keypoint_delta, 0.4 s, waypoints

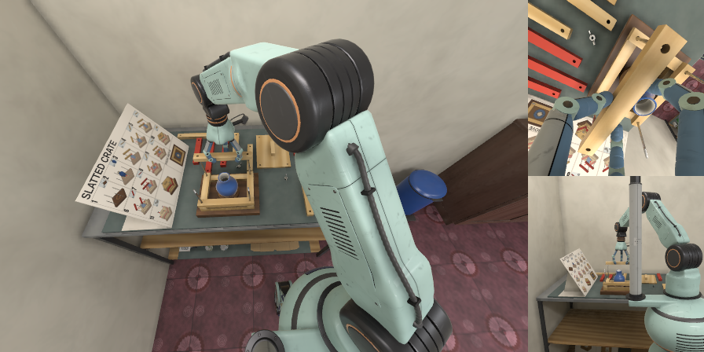R -139 532 439, -1 100 -3, 6 -3 -100, 57, tips 0 -13 146, 41 26 147, -41 25 147. Base. Camera 737, 0 84 54, 100 0 0

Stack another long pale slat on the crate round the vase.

R500561500501499486499500515t500505497i500496500m500496500 B500500500
